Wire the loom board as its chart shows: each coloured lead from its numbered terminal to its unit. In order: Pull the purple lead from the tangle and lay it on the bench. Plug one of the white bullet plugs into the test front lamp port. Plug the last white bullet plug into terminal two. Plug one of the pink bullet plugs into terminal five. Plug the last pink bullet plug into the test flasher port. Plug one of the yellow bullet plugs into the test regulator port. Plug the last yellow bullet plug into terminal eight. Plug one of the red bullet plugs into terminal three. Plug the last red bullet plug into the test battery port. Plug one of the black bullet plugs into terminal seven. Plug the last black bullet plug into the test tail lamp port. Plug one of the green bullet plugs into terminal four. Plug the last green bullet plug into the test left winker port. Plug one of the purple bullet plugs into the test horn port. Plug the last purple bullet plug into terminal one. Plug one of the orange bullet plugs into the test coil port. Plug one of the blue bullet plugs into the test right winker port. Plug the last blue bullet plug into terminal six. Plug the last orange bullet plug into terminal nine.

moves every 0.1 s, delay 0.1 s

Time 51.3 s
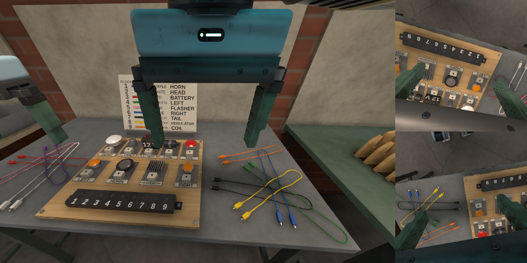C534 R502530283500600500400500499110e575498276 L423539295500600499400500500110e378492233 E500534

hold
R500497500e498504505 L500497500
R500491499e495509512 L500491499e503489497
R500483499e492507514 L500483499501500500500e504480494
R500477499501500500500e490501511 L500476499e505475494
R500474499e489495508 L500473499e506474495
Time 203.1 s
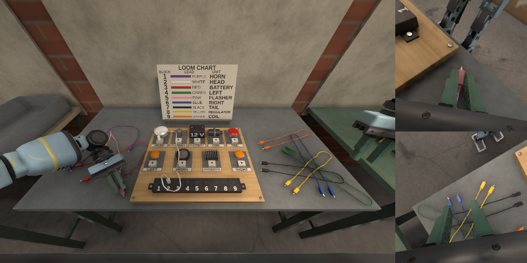C544 R616581300491596472404500529030e641533241 L426632299546561435419500442011e374565269 E500545

L498478502504501503500
L496462503506502505500
L494451504508503506500
L492442508512504507500e488468490
L490440511514504509500e490466491
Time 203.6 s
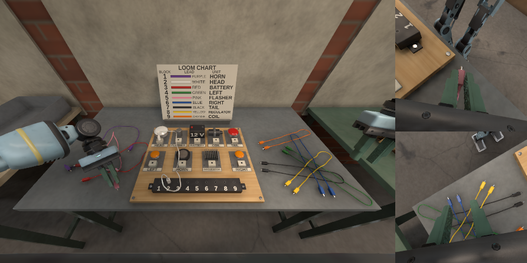C544 R616581300491596472404500529030e641533241 L425617300540569440417500444011e370557266 E500545

L489441517517505511500
L489445522520505513500
L489451528523505514500
L489459530524505514500
L489462532525505513500
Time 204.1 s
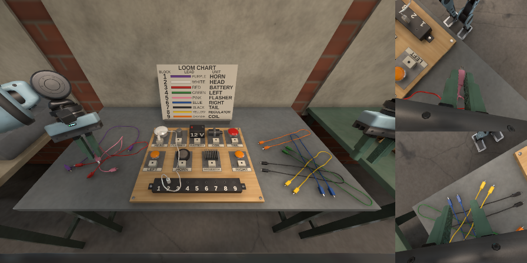C544 R616581300491596472404500529030e641533241 L419587310519592466413500452011e367542263 E500545

L489463533525504513500e501480498
L489463534525504513500
L489462534526505512500
L489461533526505512500
L489458532527505511500
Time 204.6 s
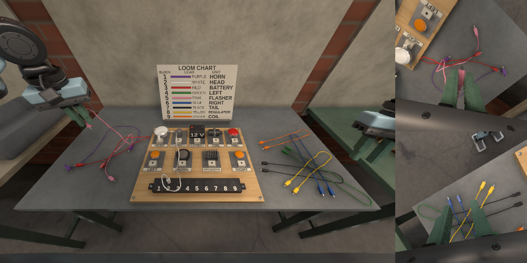C544 R616581300491596472404500529030e641533241 L413568328495599511409500459011e368533263 E500545

L490455529527505511500
L488451526526505510500e497489491
L488444522526506509500e496489489
L487439516526506508500e493492485
L487435509524507507500e493492484
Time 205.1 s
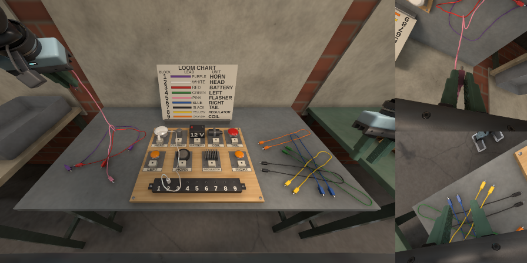C544 R616581300491596472404500529030e641533241 L407542343481580557405500469011e367527259 E500545

L487434502522507506500
L488432496519507505500
L488434491516507504500
L488435486514508503500
L489437482512508502500e497490486
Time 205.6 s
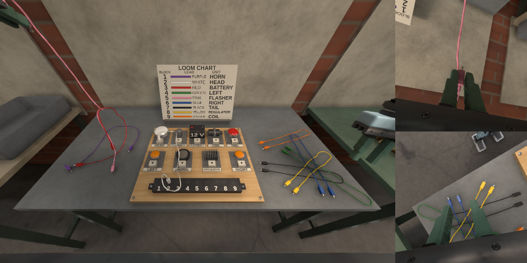C544 R616581300491596472404500529030e641533241 L401506344485550585402500482011e364523252 E500545

L489437478510507501500
L489440475508506500500
L490443474506506500500e505490503
L491449476505506500500e508489508
L493463483503505500500
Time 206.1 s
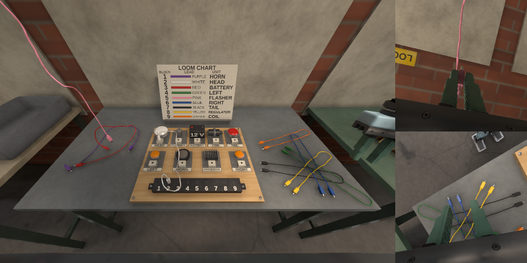C544 R616581300491596472404500529030e641533241 L395473332496535594400500496011e364517248 E500545

L495474488502503501500
L498486493
L500496498501500500500
hold
hold
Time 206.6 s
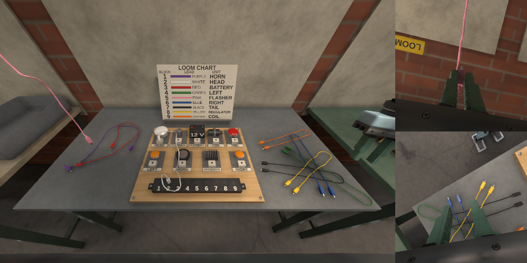C544 R616581300491596472404500529030e641533241 L393461326501532595400500501011e367513250 E500545

hold
hold
hold
hold
hold
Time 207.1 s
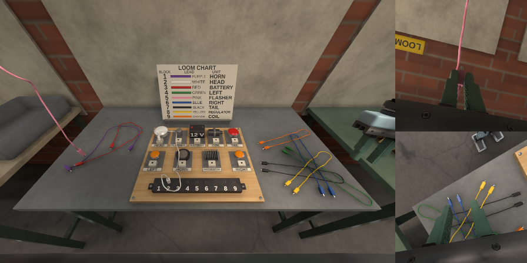C544 R616581300491596472404500529030e641533241 L393461326501531595400500501011e367513249 E500545

hold
hold
hold
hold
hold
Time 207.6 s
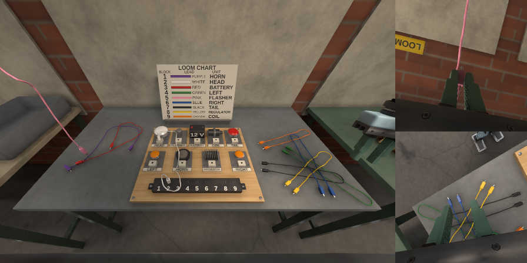C544 R616581300491596472404500529030e641533241 L393461326501531595400500501011e367513249 E500545

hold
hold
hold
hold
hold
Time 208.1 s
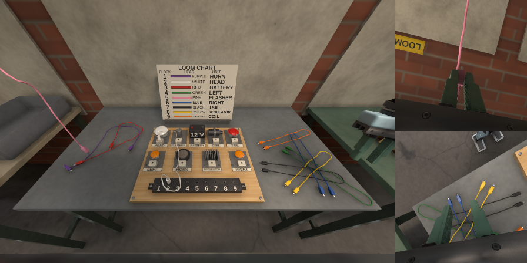C544 R616581300491596472404500529030e641533241 L393461326501531595400500501011e367513249 E500545

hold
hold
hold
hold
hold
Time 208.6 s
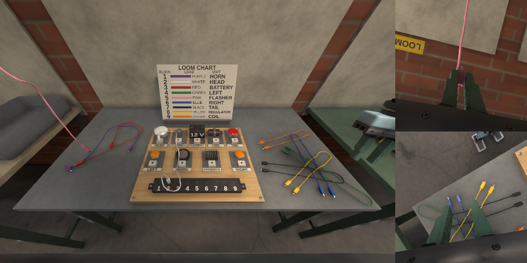C544 R616581300491596472404500529030e641533241 L393461326501531595400500501011e367513249 E500545

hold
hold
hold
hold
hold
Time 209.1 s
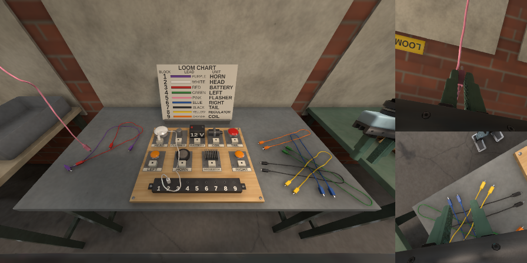C544 R616581300491596472404500529030e641533241 L393461326501531595400500501011e367513249 E500545

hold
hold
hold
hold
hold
